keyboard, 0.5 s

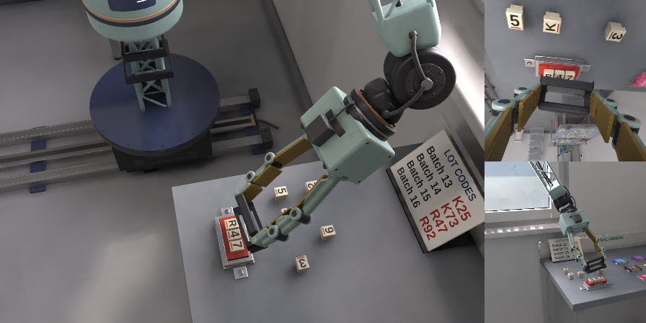R 32 728 381, -65 69 -30, 29 -14 -95, 83. Camera 836, 1 83 56, 100 -1 0

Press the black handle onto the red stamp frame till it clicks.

> a20 f22 s1 i5 e5 j9 x10
